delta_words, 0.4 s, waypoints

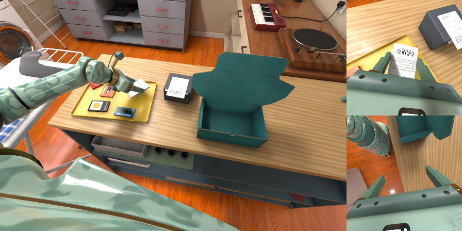R 446 297 197, -22 97 4, 19 0 98, 110. L -165 480 491, 50 75 44, 65 0 -76, 69. Base. Head 22 56. Camera 1383, 0 83 56, 100 0 0

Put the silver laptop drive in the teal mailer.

R right 0 L right 73 up 57 near 56 cw 12 close 5 B500500500
